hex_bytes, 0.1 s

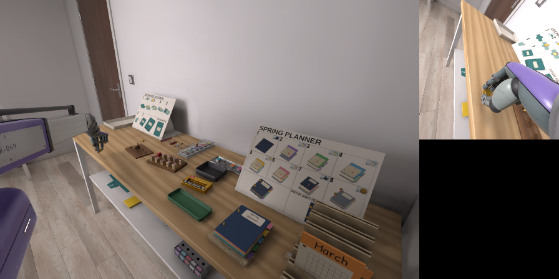R -620 469 978, 0 100 0, -18 0 98, 11, tips 16 33 121, 24 58 122, 6 61 123, -8 28 65, -17 31 57. Base. Camera 517, 0 38 92, 100 -1 0

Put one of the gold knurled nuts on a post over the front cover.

72470C7D17FD7FC761FF6800800800800800800800800800800800800800800800800800800
